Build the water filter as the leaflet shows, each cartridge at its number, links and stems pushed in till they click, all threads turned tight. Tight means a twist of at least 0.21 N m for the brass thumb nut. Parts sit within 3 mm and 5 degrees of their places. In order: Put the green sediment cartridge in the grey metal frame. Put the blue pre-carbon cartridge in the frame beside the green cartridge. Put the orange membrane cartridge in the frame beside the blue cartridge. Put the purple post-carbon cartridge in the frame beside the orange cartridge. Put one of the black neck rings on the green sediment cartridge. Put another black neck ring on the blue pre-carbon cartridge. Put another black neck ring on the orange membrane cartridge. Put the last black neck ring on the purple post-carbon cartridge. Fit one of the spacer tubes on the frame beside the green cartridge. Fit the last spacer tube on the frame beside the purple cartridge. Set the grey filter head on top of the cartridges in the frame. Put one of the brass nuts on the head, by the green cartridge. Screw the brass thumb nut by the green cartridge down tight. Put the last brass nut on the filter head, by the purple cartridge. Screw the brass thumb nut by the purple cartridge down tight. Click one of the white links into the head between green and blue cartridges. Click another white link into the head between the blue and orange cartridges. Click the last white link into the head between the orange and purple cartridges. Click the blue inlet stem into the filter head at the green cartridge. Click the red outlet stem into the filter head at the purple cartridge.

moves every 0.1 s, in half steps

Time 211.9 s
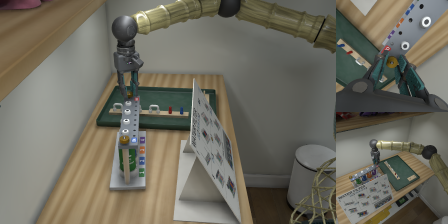C528 R466636544501600500406501467027e562571615

R500500500500606500500e504488499
R500500500500604500500
R502500500500606500500e501484496
R502500500500604500500
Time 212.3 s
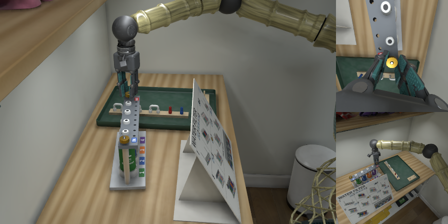C528 R466636544500600499410501543027e563567615

R502500500500606500500e501484494
R502500500502606500500
R502500500500604498500e502482491
R502500500500604498500e502484491
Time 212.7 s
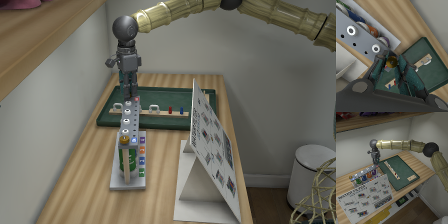C528 R466637545500600499467501594027e564563613

R502500500502606498500
R502500500500606500500e500482490
R502500498500604500500
R502500500500604500500e502482489
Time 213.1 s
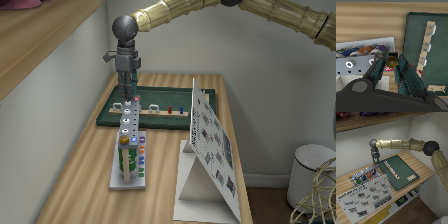C528 R466637545500600500543500590027e564559611

R502500498500606500500
R502500498500606498500e503480485
R502500498500604498500
R500500498500604500500e503478483
